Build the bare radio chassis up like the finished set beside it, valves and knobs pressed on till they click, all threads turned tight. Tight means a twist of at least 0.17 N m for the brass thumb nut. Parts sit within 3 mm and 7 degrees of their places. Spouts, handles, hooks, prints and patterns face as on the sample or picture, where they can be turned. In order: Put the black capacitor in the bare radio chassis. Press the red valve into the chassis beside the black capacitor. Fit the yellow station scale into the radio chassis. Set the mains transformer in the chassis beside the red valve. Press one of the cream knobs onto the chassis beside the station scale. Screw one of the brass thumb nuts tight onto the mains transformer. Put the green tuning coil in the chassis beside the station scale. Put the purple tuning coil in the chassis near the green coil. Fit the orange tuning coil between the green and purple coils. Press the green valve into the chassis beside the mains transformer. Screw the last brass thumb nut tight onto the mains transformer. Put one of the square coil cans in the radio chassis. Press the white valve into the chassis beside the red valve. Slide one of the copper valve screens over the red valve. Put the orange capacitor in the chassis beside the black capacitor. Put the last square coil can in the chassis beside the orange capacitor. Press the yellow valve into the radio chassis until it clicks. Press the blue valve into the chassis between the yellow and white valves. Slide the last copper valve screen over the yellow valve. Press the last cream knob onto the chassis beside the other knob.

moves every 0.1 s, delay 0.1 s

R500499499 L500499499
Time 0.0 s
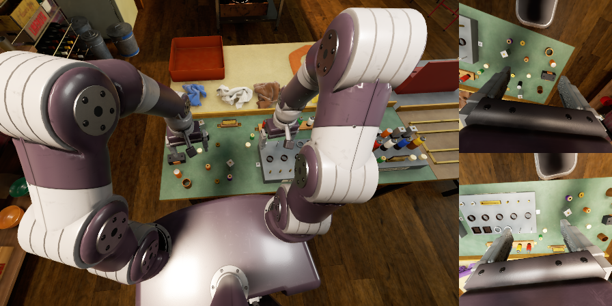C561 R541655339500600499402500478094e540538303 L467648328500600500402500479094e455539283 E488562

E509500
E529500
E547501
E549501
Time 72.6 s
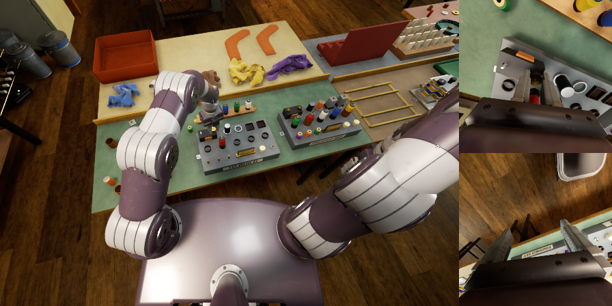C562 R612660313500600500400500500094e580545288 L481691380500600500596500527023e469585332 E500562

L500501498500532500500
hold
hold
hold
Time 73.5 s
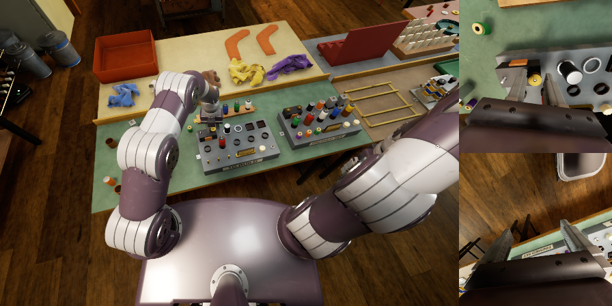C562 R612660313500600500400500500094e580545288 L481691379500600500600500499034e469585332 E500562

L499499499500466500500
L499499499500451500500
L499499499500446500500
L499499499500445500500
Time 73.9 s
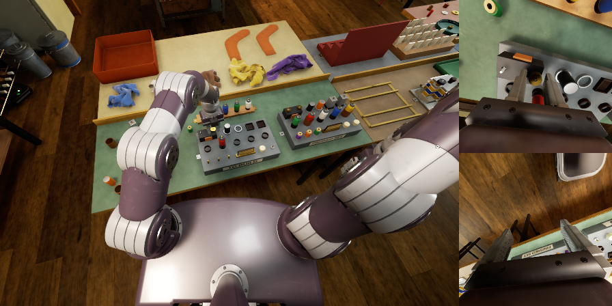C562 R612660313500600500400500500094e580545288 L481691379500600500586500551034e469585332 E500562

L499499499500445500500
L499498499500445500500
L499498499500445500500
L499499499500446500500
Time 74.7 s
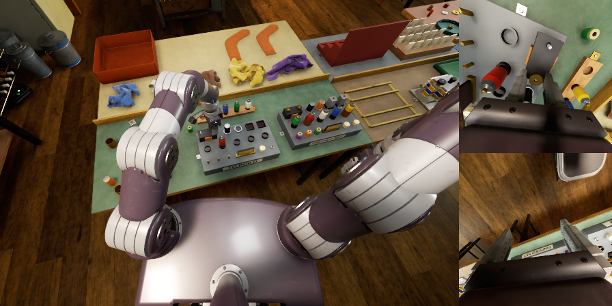C562 R612660313500600500400500500094e580545288 L481691379500600499441500580034e469585332 E500562

L499499499500446500500
L499498499500446500500
L499499499500445500500
L499499499500445500500
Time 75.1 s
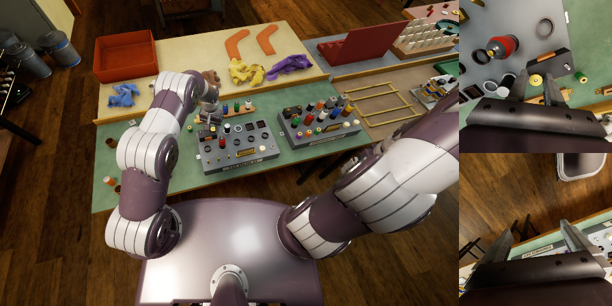C562 R612660313500600500400500500094e580545288 L481690379500600500401500510034e469585332 E500562

L499499499500446500500
L499499499501446500500
L499499499501445500500
Re500501500 L500498499500445500500e501497503
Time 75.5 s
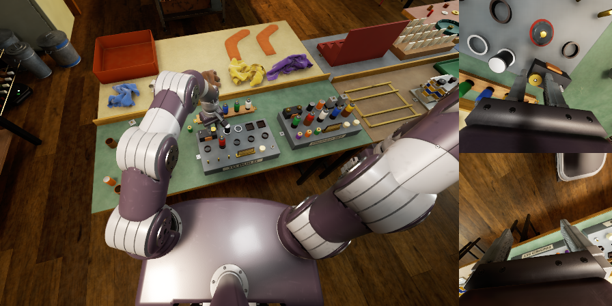C562 R612660313500600500400500500094e580545288 L481690379500600500426500433034e469584332 E500562

L500498499500446500500
L499499499501446500500
L499500499501446500500
L499499499500445500500
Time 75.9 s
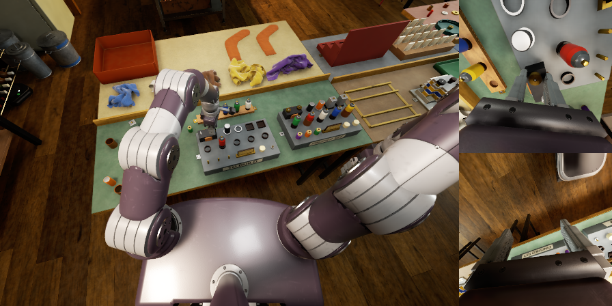C562 R612660313500600500400500500094e580546288 L481690379500600500499500400034e469584333 E500562

L499499499500445500500
L499499499501446500500
L499499499501445500500
L499499499500458500500
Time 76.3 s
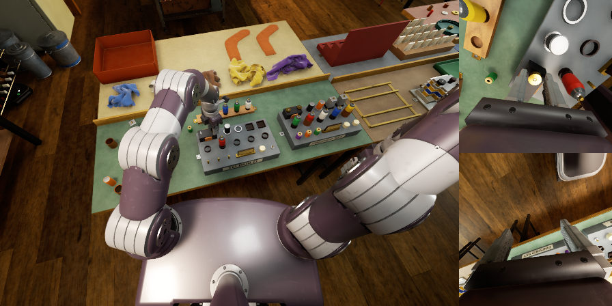C562 R612660313500600500400500500094e580546288 L481690379500600500573500432034e469584333 E500562

L499499499500480500500
hold
hold
L499499499500500500466
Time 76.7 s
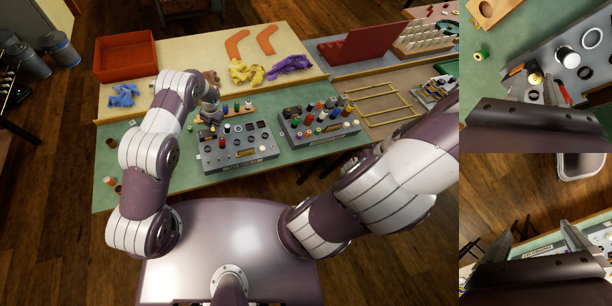C562 R612660313500600500400500500094e580546288 L481690379500600500590500455034e469584333 E500562

hold
hold
hold
L500499499500513500500
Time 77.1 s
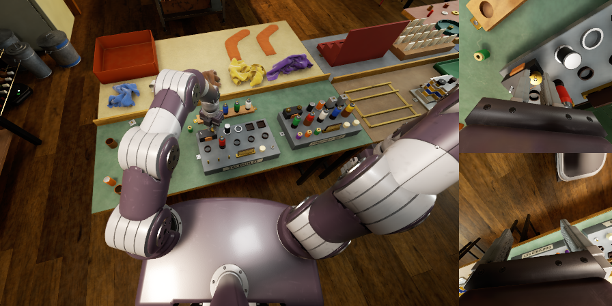C562 R612660313500600500400500500094e580546288 L481690379499600500590501456024e469584333 E500562

L500499499500535499500
L500499499500550499500
L500499499500555500500
L500499499500554500500
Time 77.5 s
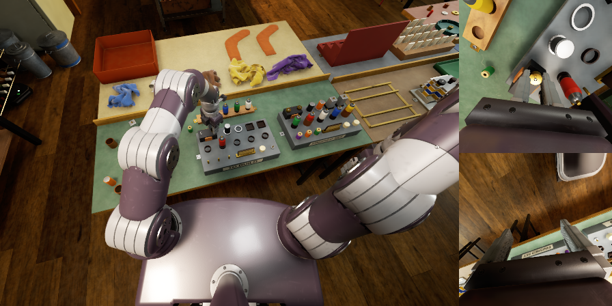C562 R612660313500600500400500500094e580546288 L481690379500600500553501415024e469584333 E500562

L500499499500554499500
L500499499499555499500
L500499498499555500500
L500499498500554500500
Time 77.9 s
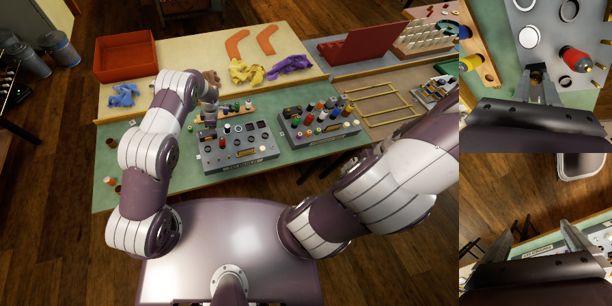C562 R612660313500600500400500500094e580546288 L481690379500600500472500404024e469584333 E500562

L500499498499554500500
L500499498499555500500
L500499498499555500500
L500499498499554500500
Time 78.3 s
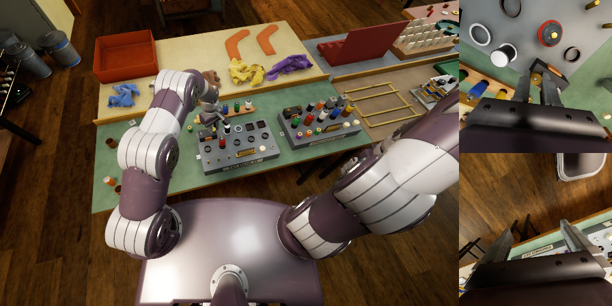C562 R612660312500600500400500500094e580546288 L481690379500600500410500456024e469584332 E500562

L500499498500554500500
L500499498500555500500
L500499498499555500500
L500499498499554500500
